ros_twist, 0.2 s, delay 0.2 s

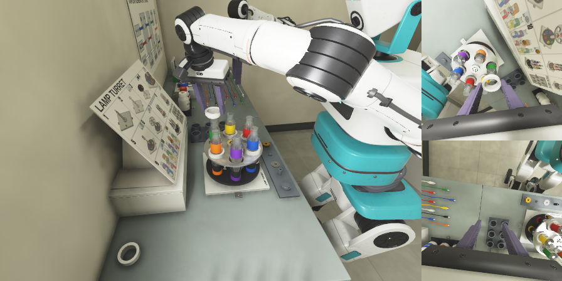R 418 -315 247, 0 0 -100, -14 99 0, 60. L 502 -9 254, -12 -32 -94, 94 -33 -1, 53. Base. Camera 452 577 547, 9 -81 -58, -100 -7 -5

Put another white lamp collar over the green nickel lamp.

right_twist: {linear: {x: 0.000, y: 0.000, z: 0.000}, angular: {x: 0.00, y: 0.00, z: 0.00}}
right_gripper: {position: 0.060}
left_twist: {linear: {x: 0.003, y: -0.006, z: -0.008}, angular: {x: 0.00, y: 0.00, z: 0.00}}
left_gripper: {position: 0.043}
cmd_vel: {linear: {x: 0.000, y: 0.000}, angular: {z: 0.00}}
